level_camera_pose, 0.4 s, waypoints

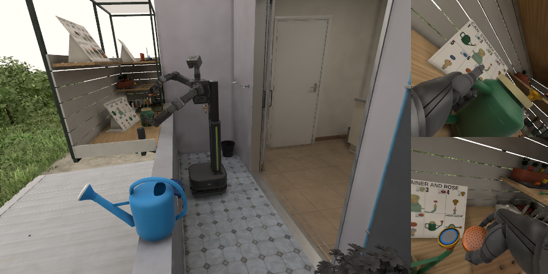R -613 322 2320, -24 87 -44, -88 -1 47, 36, tips 13 7 104, 13 74 105, 6 38 53, -9 35 47, -18 35 43. L -594 495 2000, -10 -1 100, 100 1 10, 0, tips 57 -79 67, 19 -36 49, 4 -35 44, -10 -35 44, -24 -39 53. Base. Camera 594, -2 34 94, 100 5 0
R347580830476587456412499547036t500500500i500500500m500500500r500500500l500500500 L351624750490499600600501510000t500500500i500500500m500500500r500500500l500500500 B500500500

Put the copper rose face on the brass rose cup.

R345581827477587456411500546021t500509500i501491500l501499501 L351624750491500600600500509000t497498500i500498498m500497499r500499498l500500498
